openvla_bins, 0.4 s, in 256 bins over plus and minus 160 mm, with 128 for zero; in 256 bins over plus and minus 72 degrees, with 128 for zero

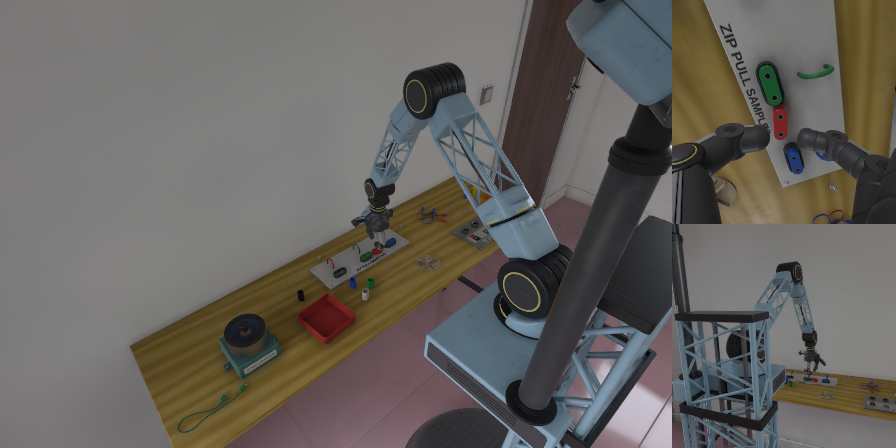R 152 70 1554, 0 72 69, -34 -65 68, 27, tips 0 -26 158, 30 125 157, 0 24 161, -30 124 157. Base. Camera 1051, -5 -81 -59

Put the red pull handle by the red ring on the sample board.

129 134 133 128 127 127 46 128 128 128 128 128 128 128 128 128 128 128 128 128 128 128
